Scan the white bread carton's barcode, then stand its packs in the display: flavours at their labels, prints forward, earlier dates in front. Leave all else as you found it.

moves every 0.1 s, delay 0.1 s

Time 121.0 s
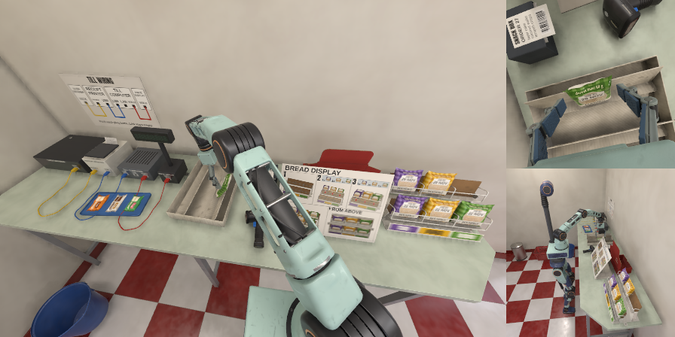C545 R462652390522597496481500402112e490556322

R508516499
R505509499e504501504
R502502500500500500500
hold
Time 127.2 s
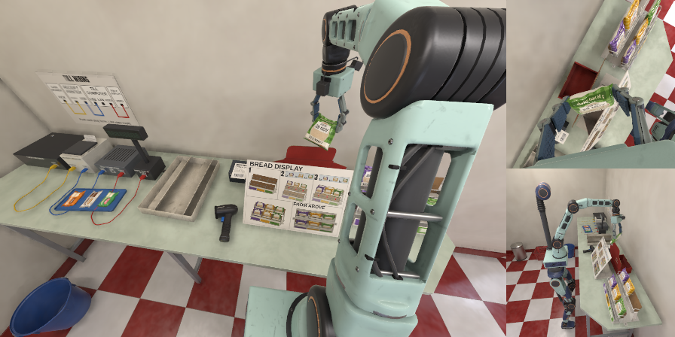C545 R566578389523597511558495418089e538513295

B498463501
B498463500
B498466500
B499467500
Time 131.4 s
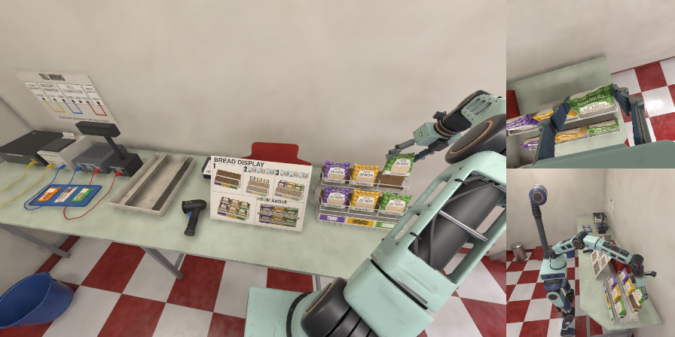C545 R657616385505594534599500484089e592541299

hold
hold
hold
hold
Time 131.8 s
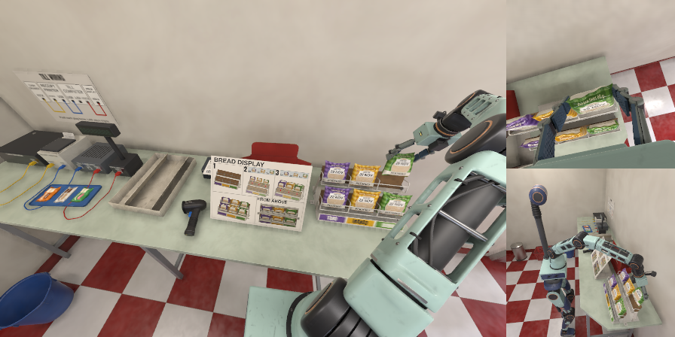C545 R657616385505594534599500484089e592541299

R500507499499500500500
R499515498
R499522496500499500500
R499523494
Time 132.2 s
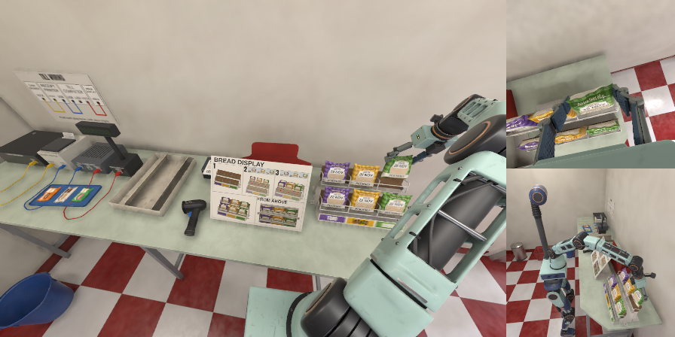C545 R657620385505594533599500484089e593542299

R499524491
R498523491
R498520492
R499517494499500500520
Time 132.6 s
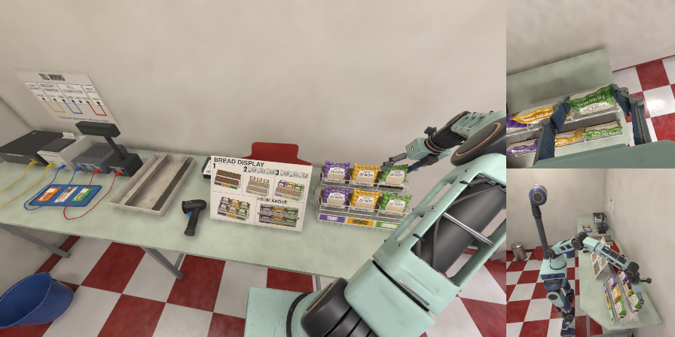C545 R657631381505594534599500485089e594541298

R500510496
R500504498500500500500
hold
hold
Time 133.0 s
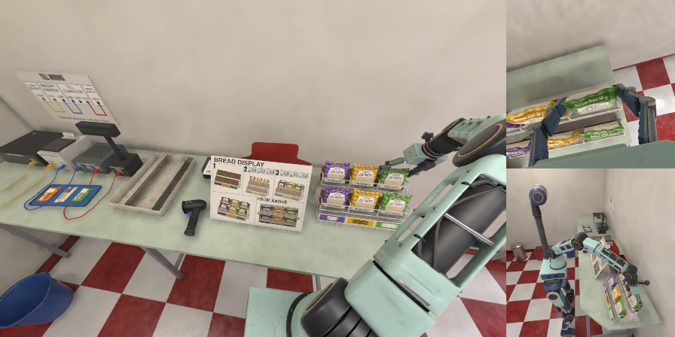C545 R657634380505594534599500485110e594541297

hold
R499494497
R499487491
R498476485
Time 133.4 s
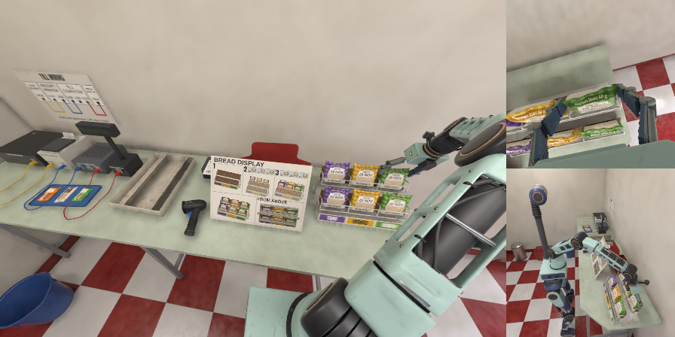C545 R656632379505594534599500485110e594541296

R497467481500500500512
R497457481
R497453482499500501524
R498453486
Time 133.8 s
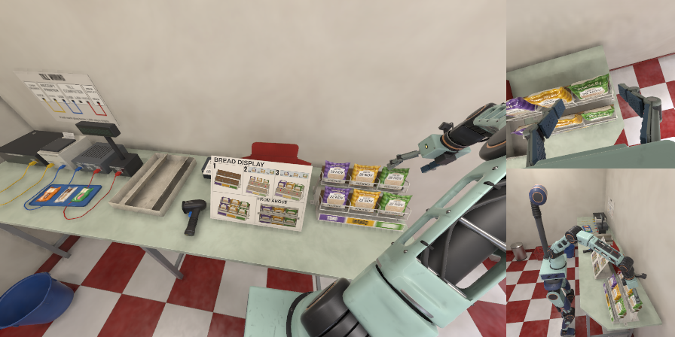C545 R655617371506594534599499485123e590531290

R499459490500500500509
R499470494
R499480496
R500491498
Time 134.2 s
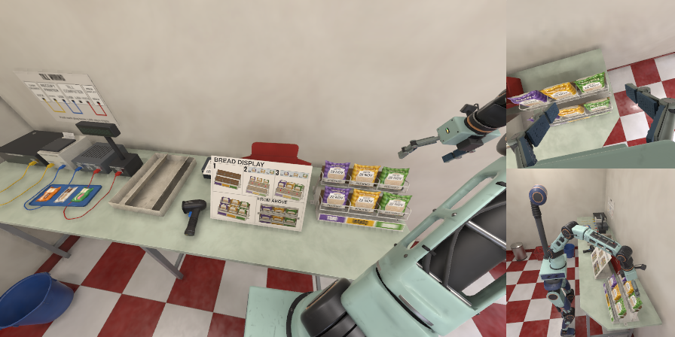C545 R654601367506594534599499485138e586525285

hold
R500500500
hold
hold
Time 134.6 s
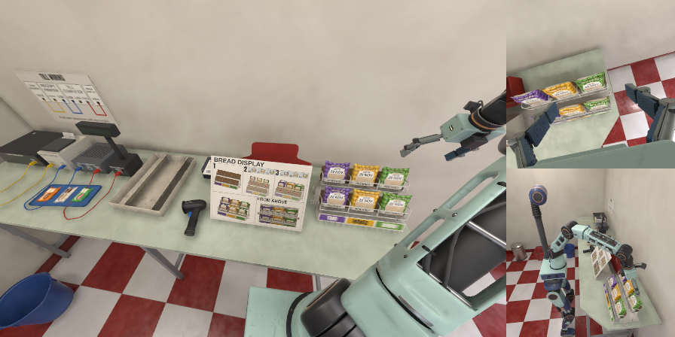C545 R654599366506594534599500485138e585525285

hold
hold
hold
hold
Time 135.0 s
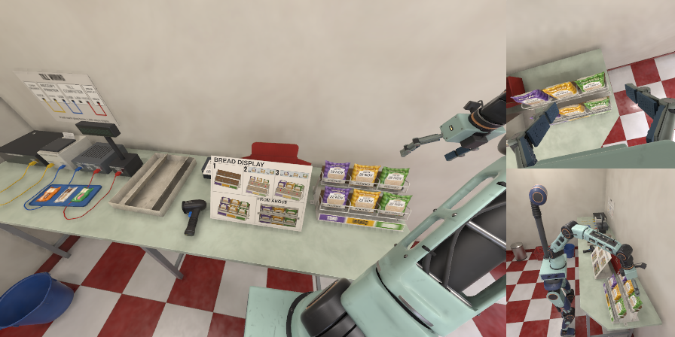C545 R654599366506594534599499485138e585525285

hold
hold
hold
hold
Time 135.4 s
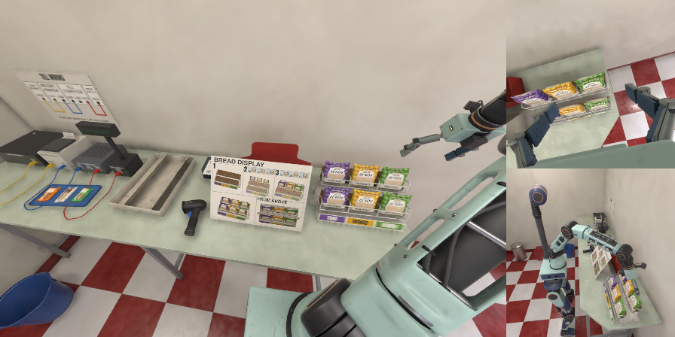C545 R654599366506594534599499485138e585525285

done
